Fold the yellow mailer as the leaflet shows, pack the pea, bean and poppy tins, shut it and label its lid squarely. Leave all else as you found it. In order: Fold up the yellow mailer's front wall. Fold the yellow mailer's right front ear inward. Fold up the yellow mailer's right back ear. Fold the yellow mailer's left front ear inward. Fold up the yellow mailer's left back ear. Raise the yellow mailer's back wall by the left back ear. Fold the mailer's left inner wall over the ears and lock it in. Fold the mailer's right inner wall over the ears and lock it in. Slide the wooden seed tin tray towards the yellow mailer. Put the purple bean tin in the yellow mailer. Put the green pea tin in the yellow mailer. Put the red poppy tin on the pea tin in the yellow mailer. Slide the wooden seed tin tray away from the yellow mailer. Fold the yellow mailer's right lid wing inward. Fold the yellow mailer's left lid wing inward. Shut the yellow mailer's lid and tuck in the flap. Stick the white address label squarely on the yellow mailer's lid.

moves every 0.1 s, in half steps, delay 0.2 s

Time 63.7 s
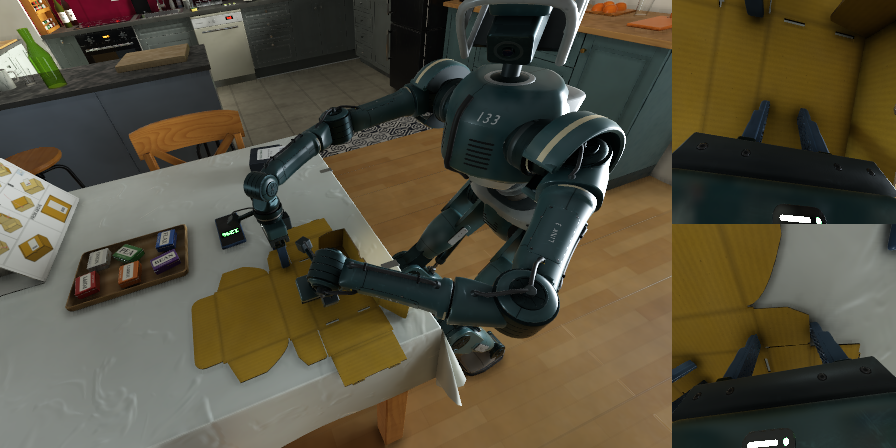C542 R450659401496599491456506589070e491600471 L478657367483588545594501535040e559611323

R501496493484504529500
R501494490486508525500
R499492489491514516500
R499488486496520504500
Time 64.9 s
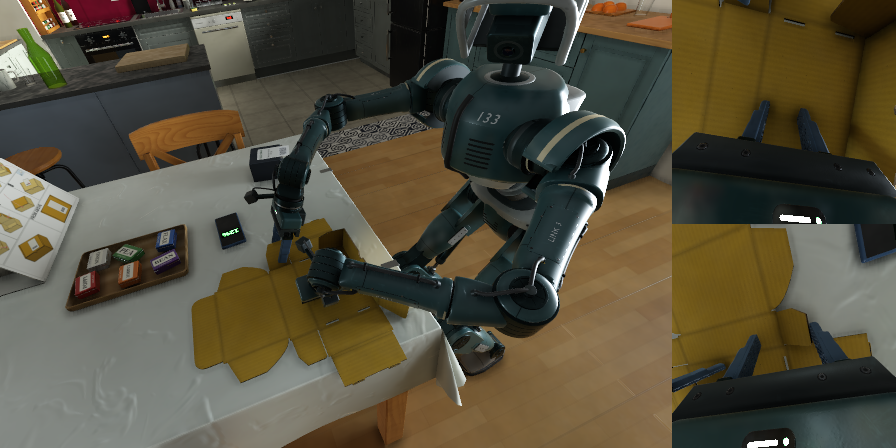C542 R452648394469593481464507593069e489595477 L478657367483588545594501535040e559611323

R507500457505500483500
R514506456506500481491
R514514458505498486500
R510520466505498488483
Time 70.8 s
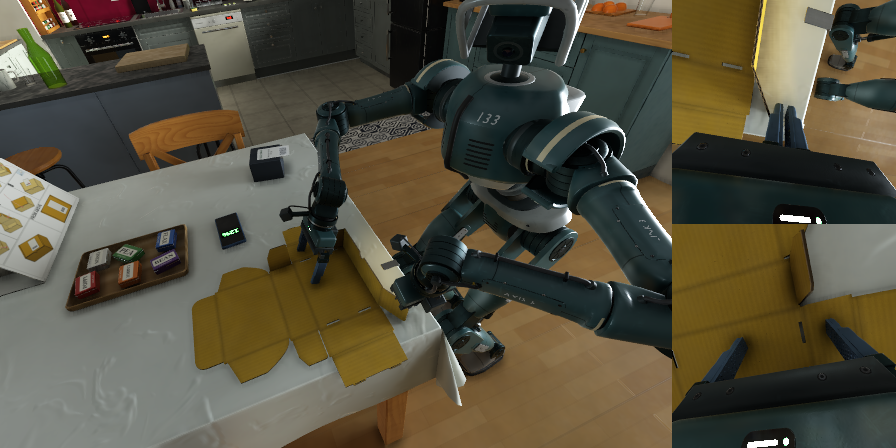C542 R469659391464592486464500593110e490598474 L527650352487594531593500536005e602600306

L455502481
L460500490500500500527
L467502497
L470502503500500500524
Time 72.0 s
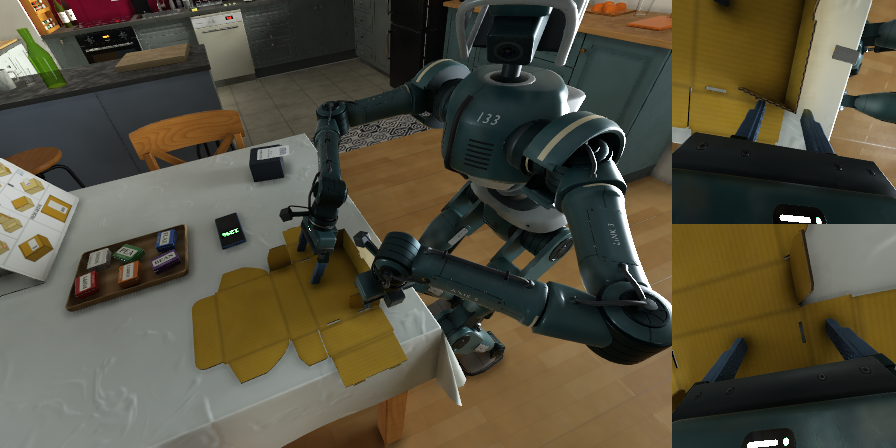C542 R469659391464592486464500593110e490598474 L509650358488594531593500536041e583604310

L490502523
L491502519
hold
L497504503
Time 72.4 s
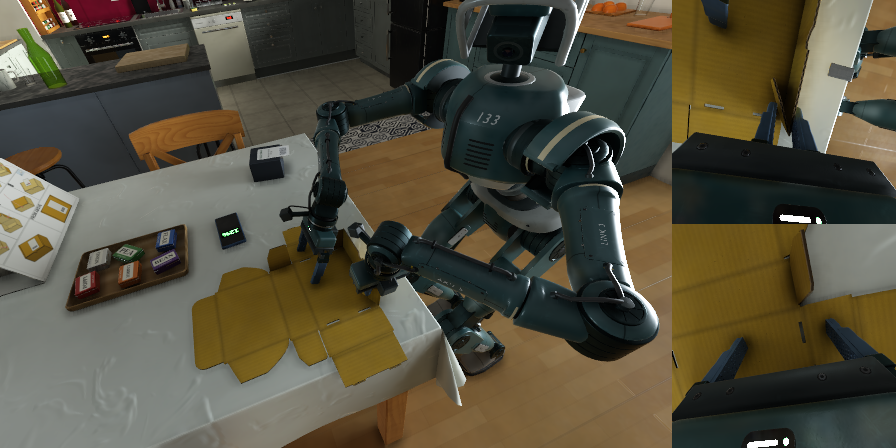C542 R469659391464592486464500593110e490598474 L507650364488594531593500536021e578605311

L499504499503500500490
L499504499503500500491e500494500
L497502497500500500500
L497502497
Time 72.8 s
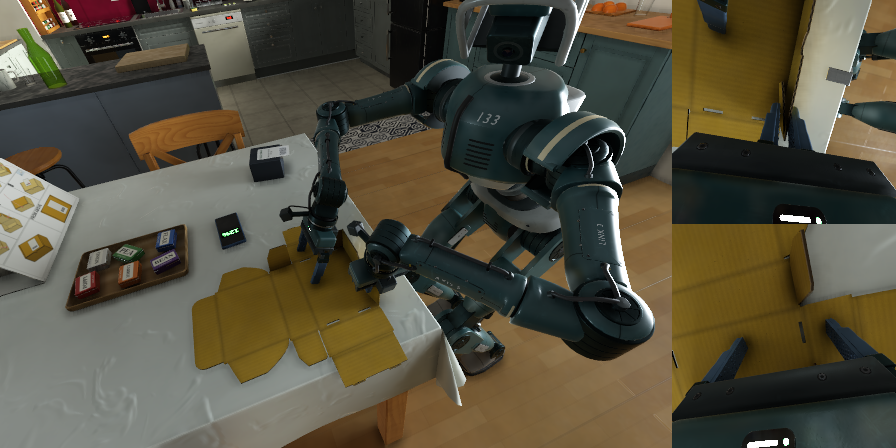C542 R469659391464592486464500593110e490598474 L507650364488594532593500536012e579604311

hold
hold
L497502497501500499512
L493502493
L491502489500500500515
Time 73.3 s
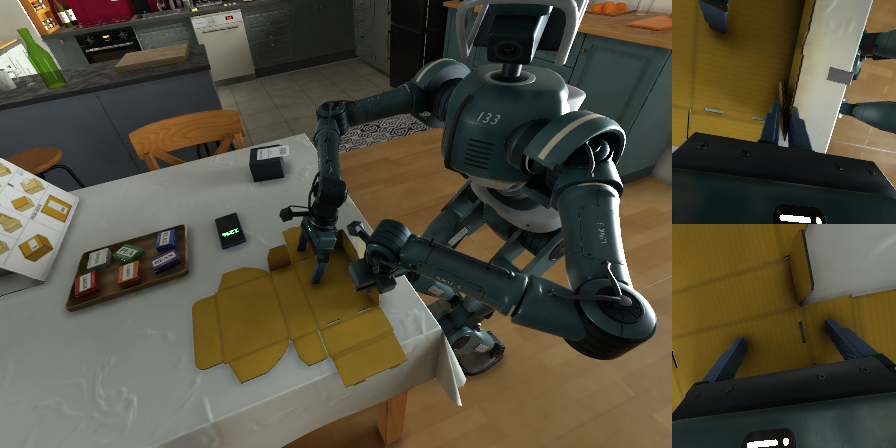C542 R469659391464592486464500593110e490598474 L507650364487594532593500536017e578604311

L493504478
L497504468500500500507
L504504460
L511502456
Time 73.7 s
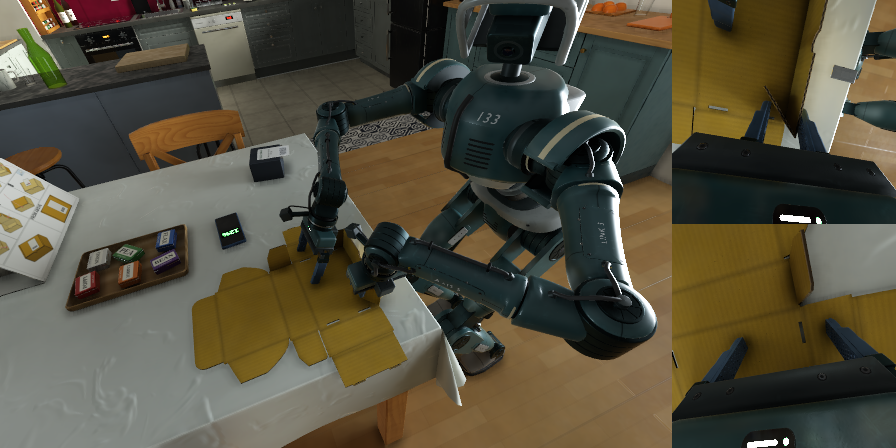C542 R469659391464592486464500593110e490598474 L506650360487594532593500536040e580604311

L516496447
L520492442
L512496463
L504502487500500497500
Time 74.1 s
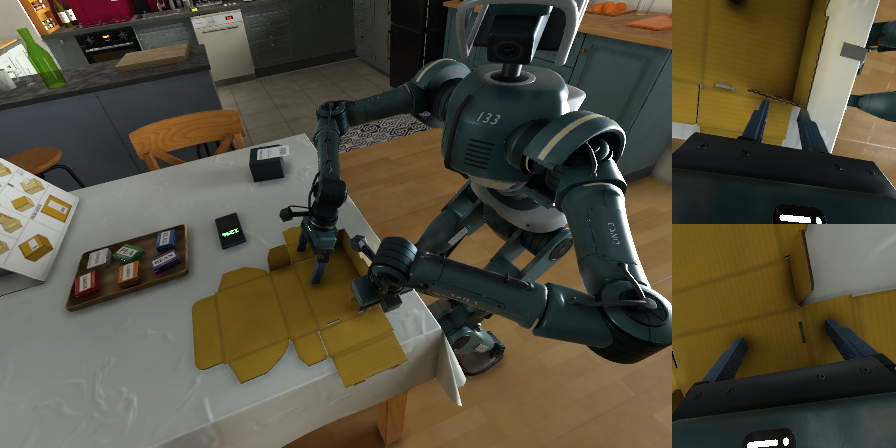C542 R469659391464592486464500593110e490598474 L509649350487594532593501536040e587603308

hold
hold
hold
hold
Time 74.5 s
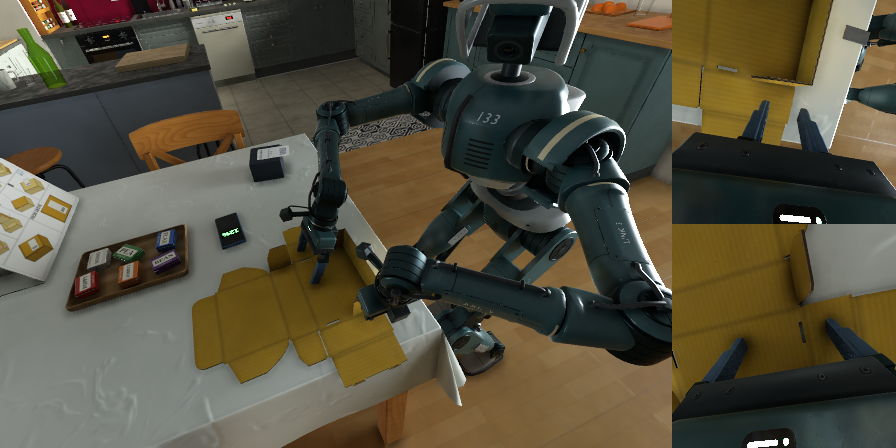C542 R469659391464592486464500593110e490598474 L511649347488594532593500536040e588602308

L487502491497486497504
L477502484496470496506
L474502481494466495500
L475502480493466493500
L474500479493466493500
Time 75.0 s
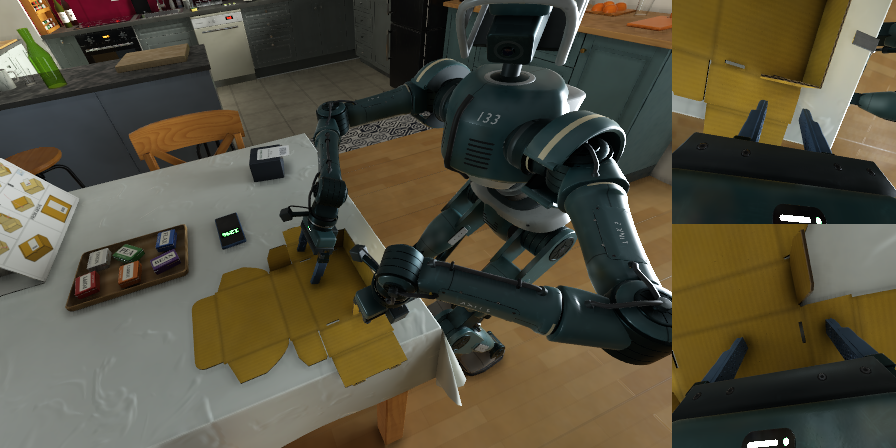C542 R469659391464592486464500593110e490598474 L508649345486595527587499549046e586602308

L475502480494466495504e479492505
L475502480494466495500e483488504
L477502481494466495500
R503530497 L477502481495466493500
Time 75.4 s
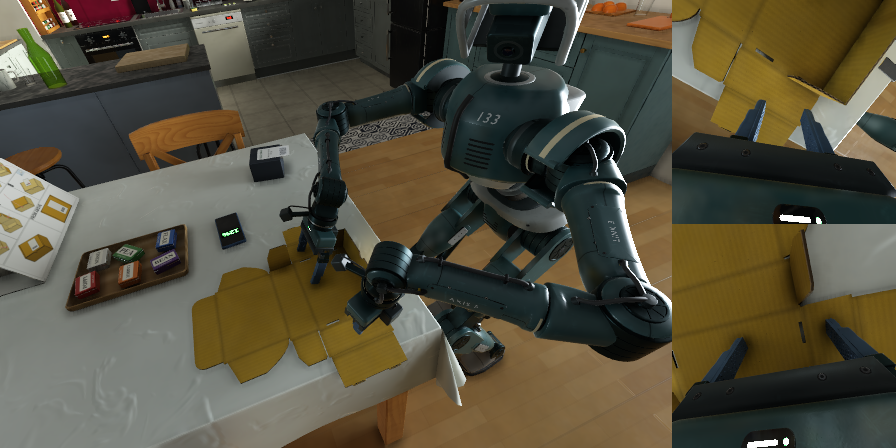C542 R469659391464592486464500593110e490598474 L503649341484597518571498570050e581600310

L475502480495466493504
L477502481493468493500
L477502481493468493503
L472504486495466493500
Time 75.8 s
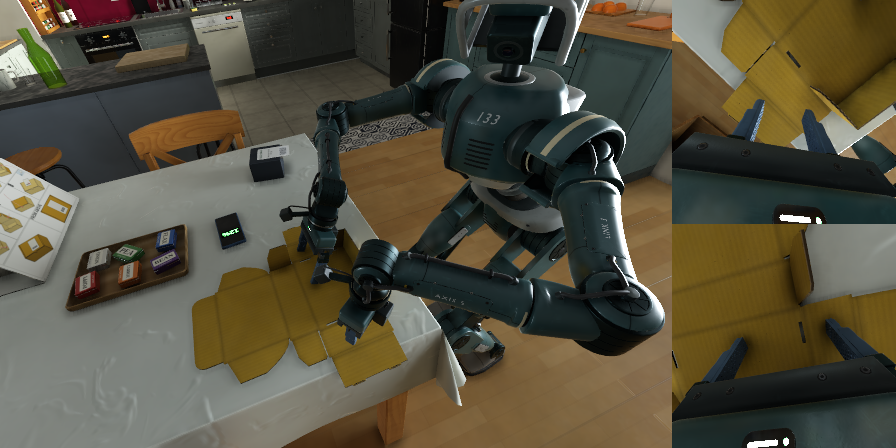C542 R469659391464592486464500593110e490598474 L498648337485598510550498587054e576600311

L470508489500466492503
L466512493502466491500
L464514495502468491503
L463514496504468490500
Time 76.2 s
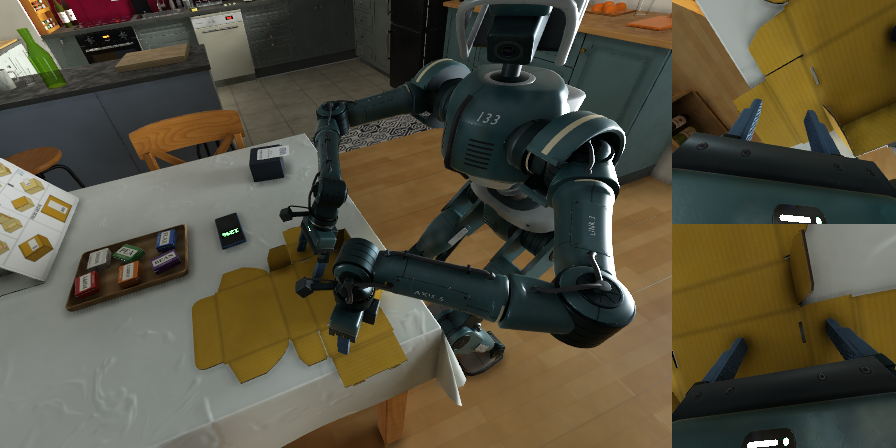C542 R469659391464592486464500593110e490598474 L492649334489599505526498596060e569600315

L463514496504468490503
L463514496504466490500
L463514496504466490503
L463514496504466490500
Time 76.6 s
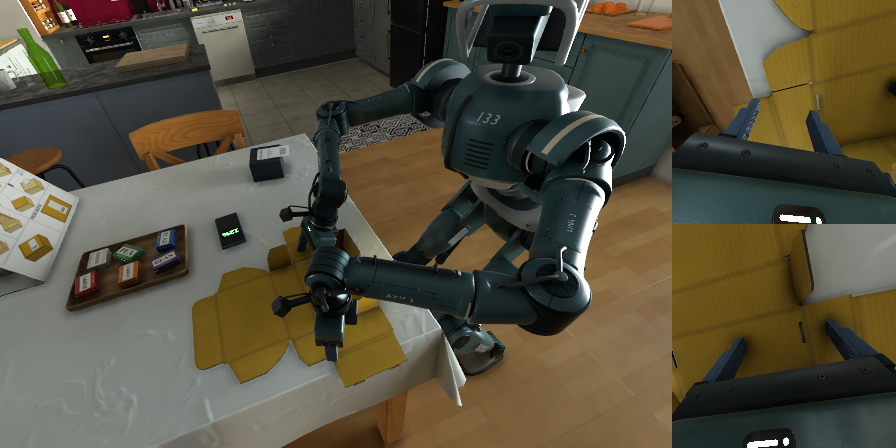C542 R469659391464592486464500593110e490598474 L484651333496600506501494600066e559601321

L466516496502470491500
L476520497501480496500
L486524498500488497500
L493526499
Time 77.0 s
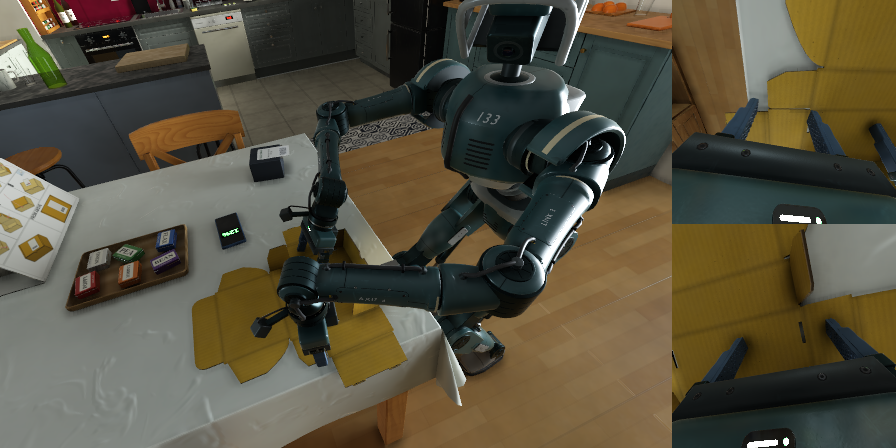C542 R469659391464592486464500593110e490598473 L477654333501600508477492597069e551601328

L496526499
L499518499
hold
hold
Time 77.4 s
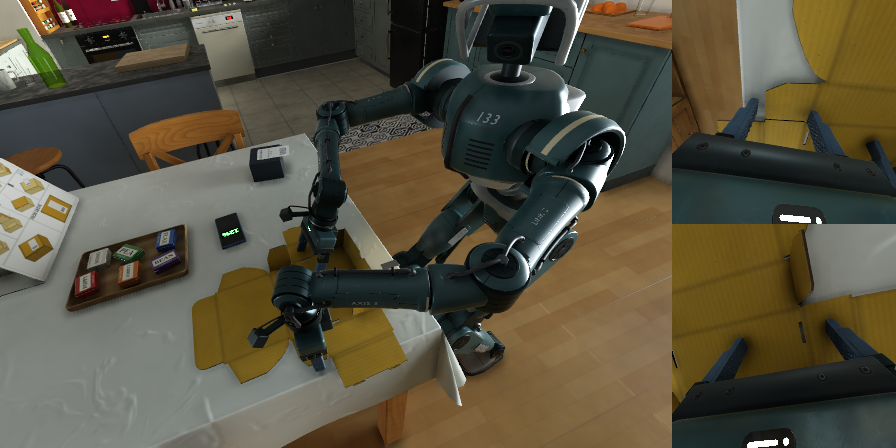C542 R469659391464592486464500593110e490598473 L476658332501600508473493596069e550603330

L500506503
L499504507e499494499
L496504516
L492504520
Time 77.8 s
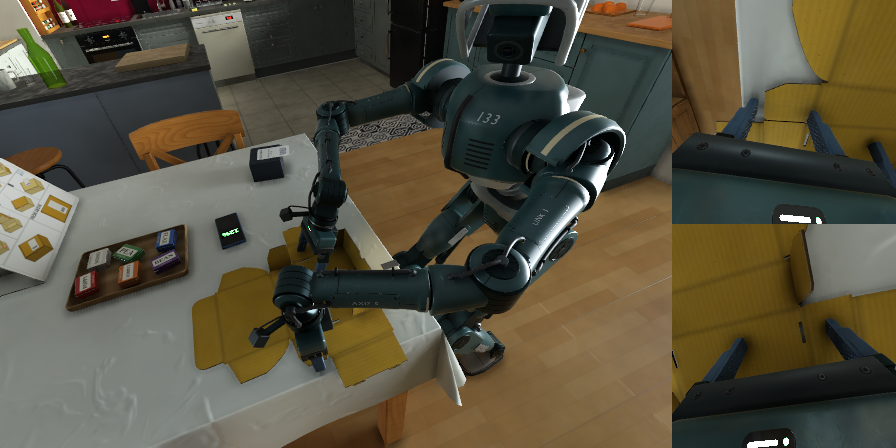C542 R469659391464592486464500593110e490598474 L476658333501600507473494596070e550602329

L494504513
hold
hold
L495502509499502516500
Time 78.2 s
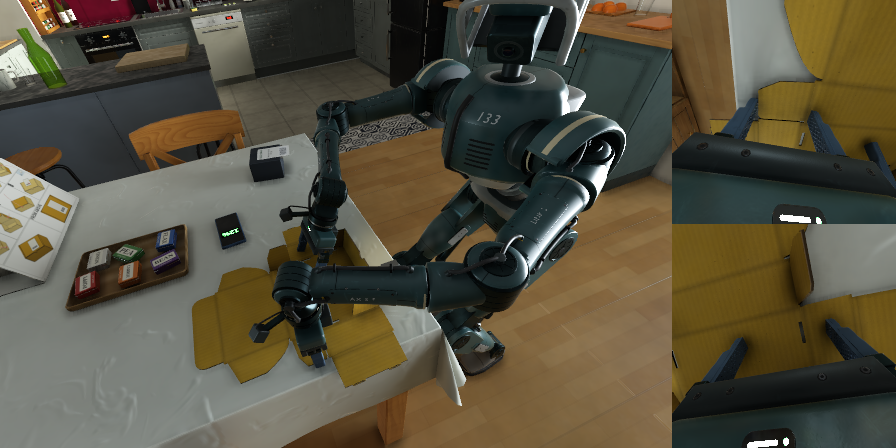C542 R469659391464592486464500593110e490598474 L476658335502600506472494596071e549602330

L495500509496502531500
L495496509496502537500
L495496509496502534500
L493496510494498533500
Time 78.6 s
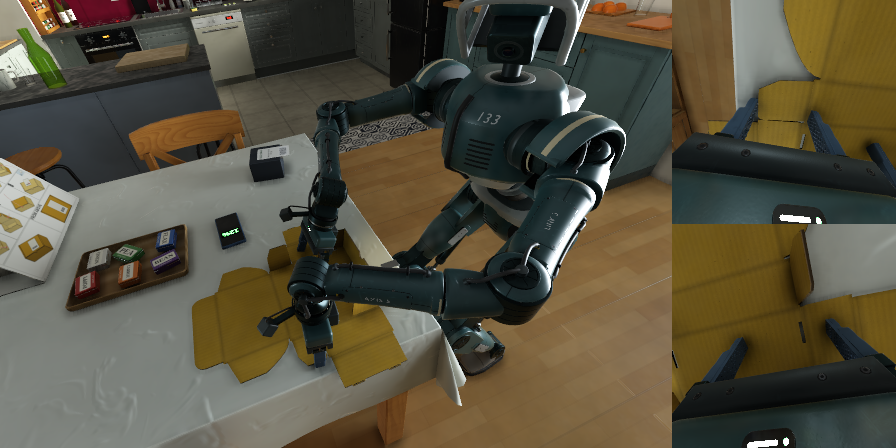C542 R469659391464592486464500593110e490598474 L476658335484599502474494596070e558604322

L492494512494494530500
L489490512498486520500e515498489
L488486513502480507500e493488502
L488482516
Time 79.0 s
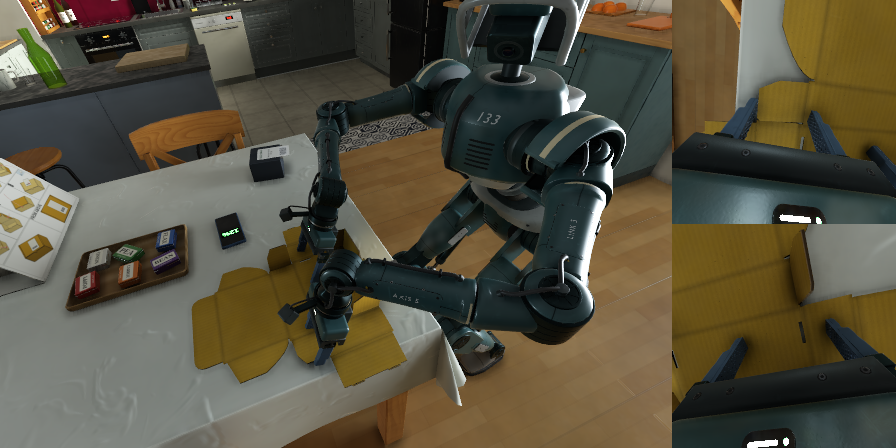C542 R469659391464592486464500593110e490598474 L475656335464593493468495595071e565604317

L491480519503498500500
L491478522
L490478526
L490478529506506500500
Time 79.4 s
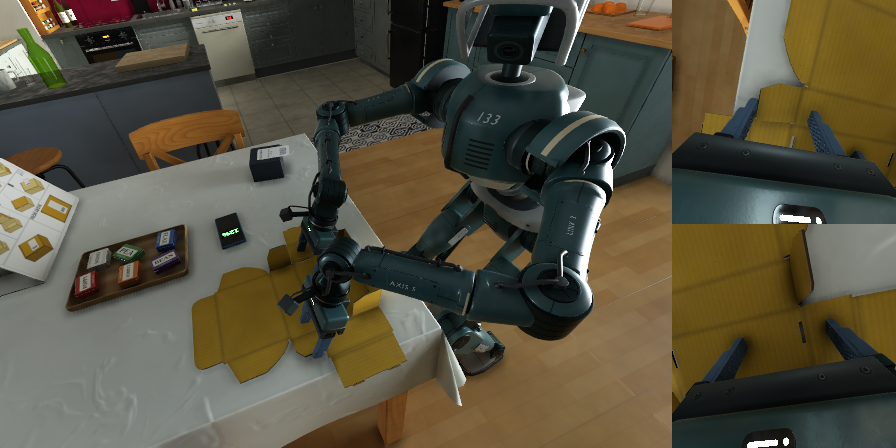C542 R469659391464592486464500593110e490598474 L474651336465593490462495592071e563602318

L488480527504508498500
L483486525505502494500
L476492527508498488500
L476498535508498483500
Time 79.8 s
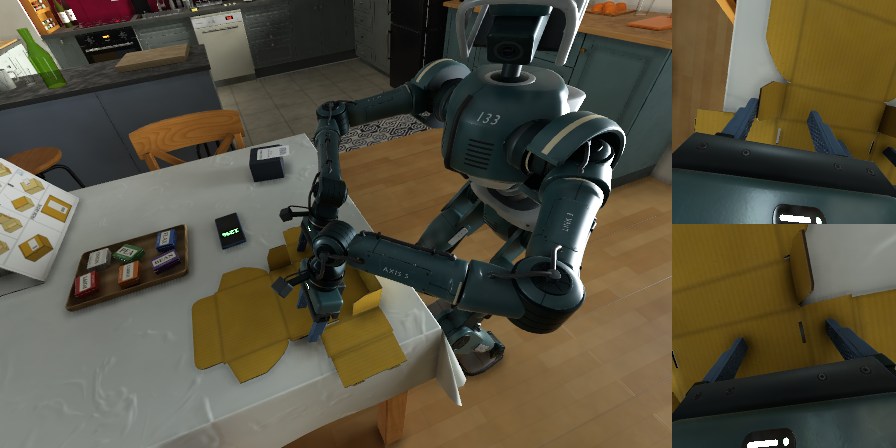C542 R469659391464592486464500593110e490598474 L472646342466594494465493593070e559600321

L479504541506500481491
L482514538506502484500
L484520532505502488485
L488526525504500493500
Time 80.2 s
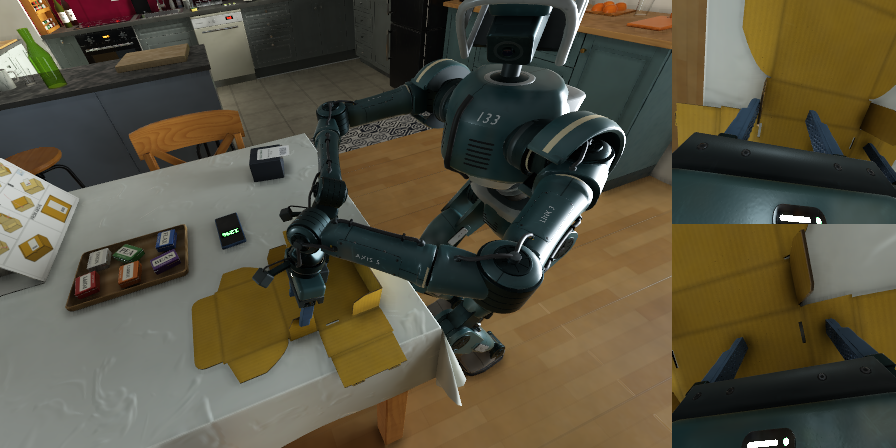C542 R469659391464592486464500593110e490598473 L467646351478598499464493593061e549599329

L490530520503500497493
L492532515500500500500
L495528509500500500495
L496526504
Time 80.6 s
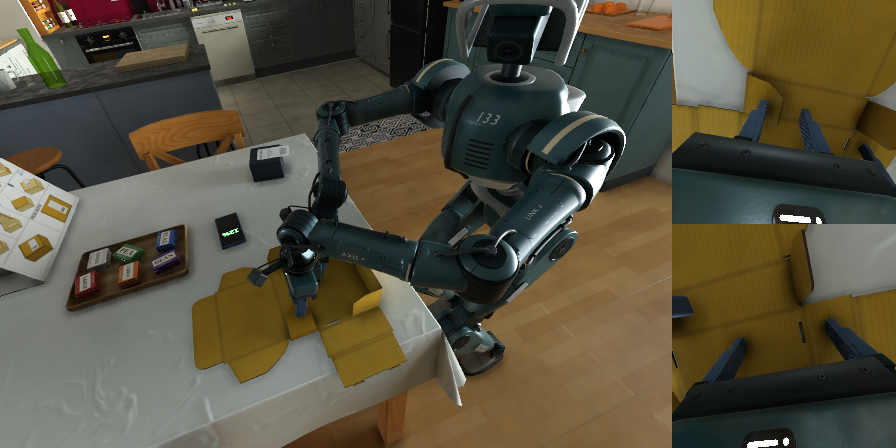C542 R469659391464592486464500593110e490598473 L465652356481598501464492593045e546602333

L497522500
L499516499
L498504496500500500496
L502486483
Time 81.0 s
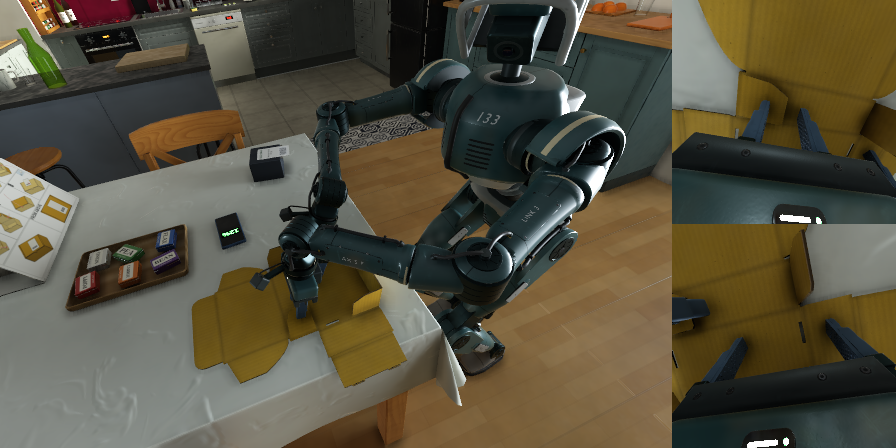C542 R469659391464592486464500593110e490598473 L465656356481598501464492593040e546604334

L508472467500500500494e513478480
L514476456
L516486453
L509494470
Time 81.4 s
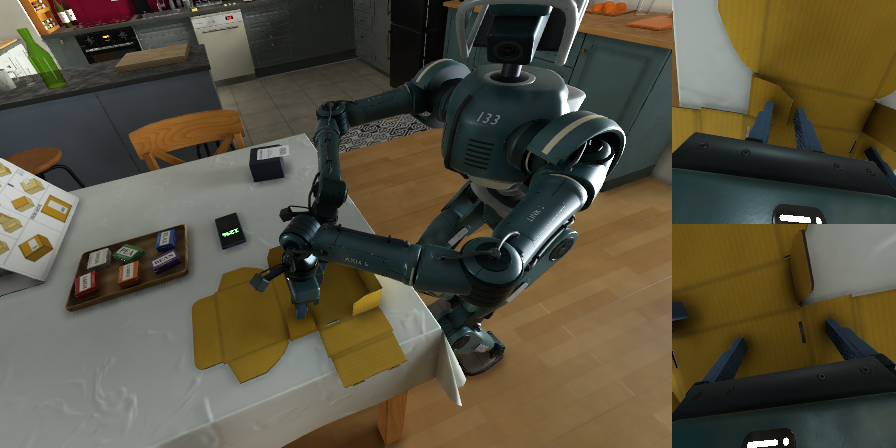C542 R469659391464592486464500593110e490598473 L467651350481598500464492593030e549601330

hold
hold
hold
hold
hold
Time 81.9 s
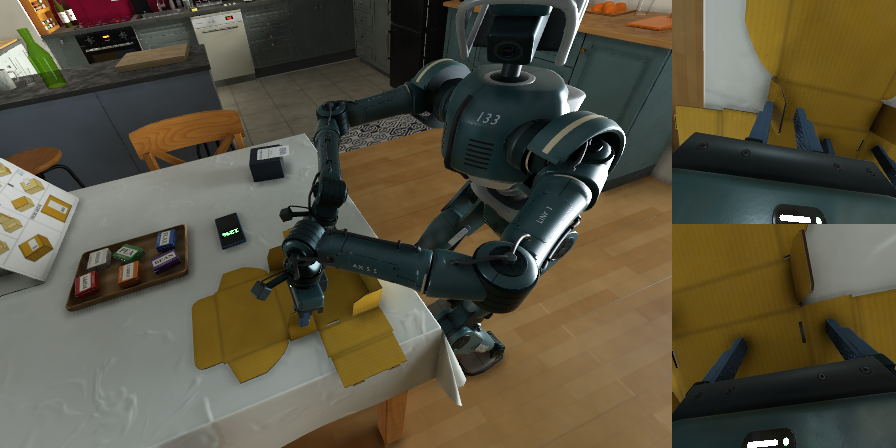C542 R469659391464592486464500593110e490598473 L469650347481598501464492593030e551600328

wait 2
R503536497 L481522464494500492497
R503540497 L465538435488500486484
L457530447491500489500
L459514471
L474504487
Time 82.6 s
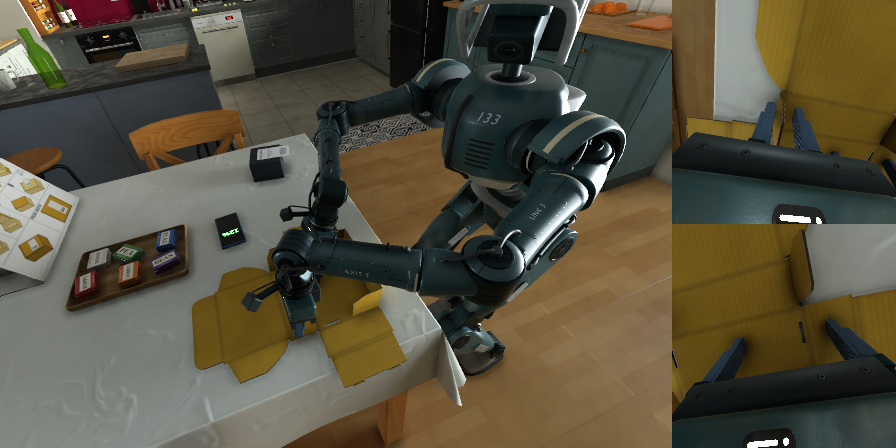C542 R469659391463592486464500593110e490598473 L464654338487599496464499593017e544600336

L488504495
hold
L497506497500500500486
hold
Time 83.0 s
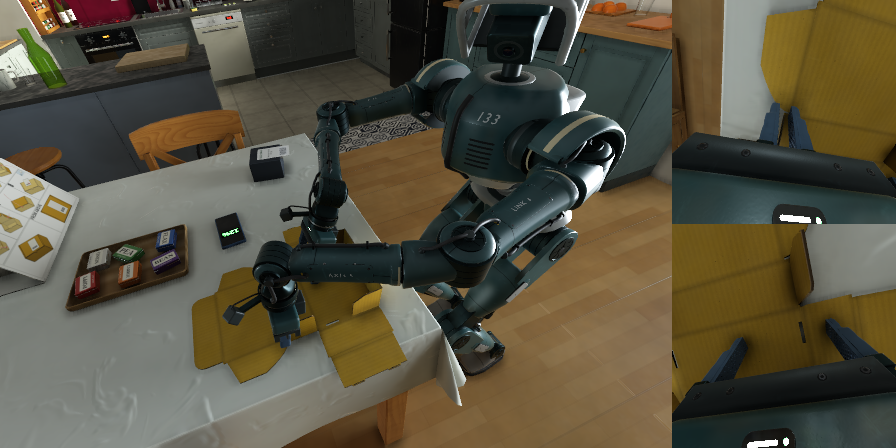C542 R469659391463592486464500593110e490598473 L460654336487599495464500593014e541600340

hold
L496504499
L497504500
L506504503
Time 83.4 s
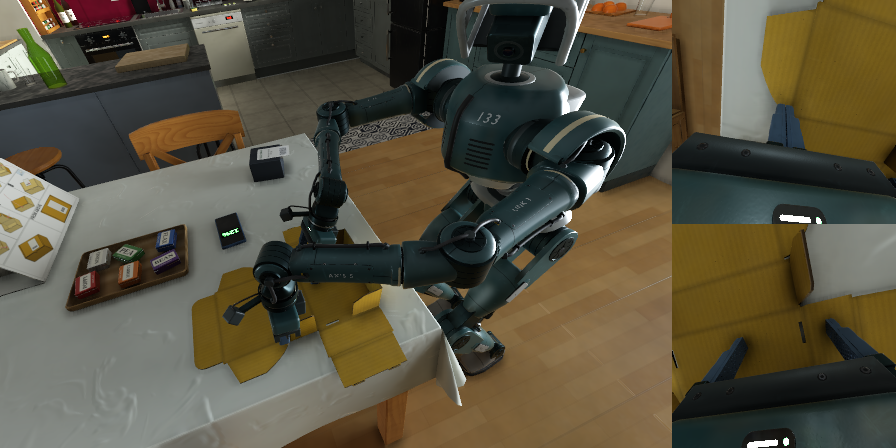C542 R469659391463592486464500593110e490598473 L460654336487599495464500593000e541600339

L514502502500500500500
L513494504500500503500
L512490505500500503500
R501540499501500496500 L513482506499500504500
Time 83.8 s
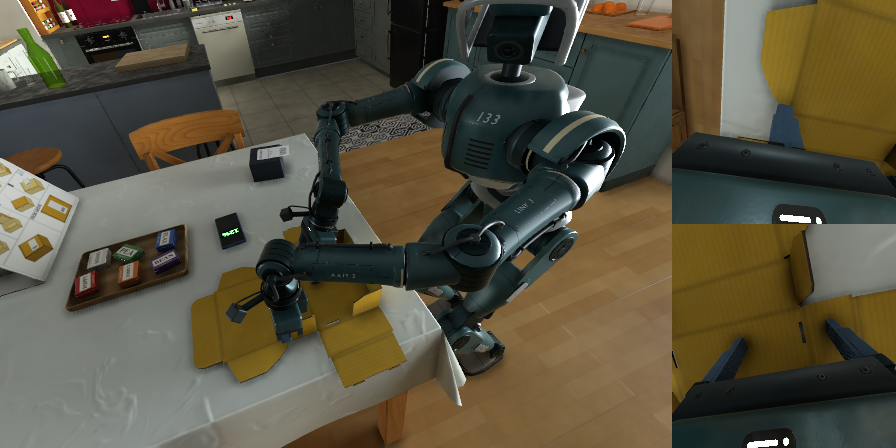C542 R469659391463592486464500593110e490598473 L462653337486599494464500593000e544600336

R501540499 L519478509497500506500
L523478510499500504500
L529480513499500504500e524486471
L533486514499500504500
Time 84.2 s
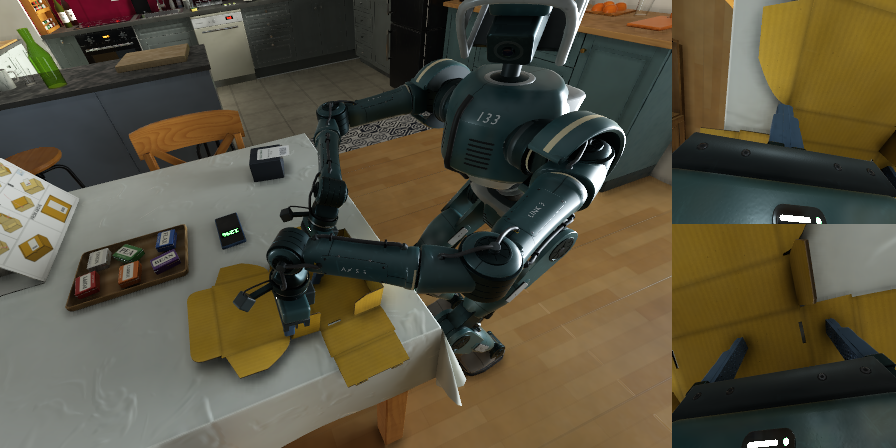C542 R469659391464592486463500593110e490598474 L465648338480598492464500593000e549598329

L536492517499500504500
L536498517499500504500
L538504518499500504500
L538510518500500503500
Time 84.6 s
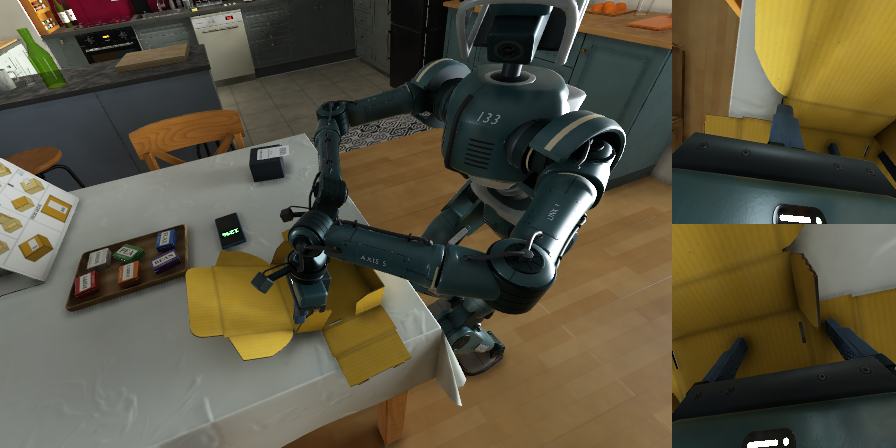C542 R469659391464592485462500593110e490598474 L471642341473596489463500593000e556597323

L536516517500500503500
L533522514499500501500
L529526513500500500500
L522528509
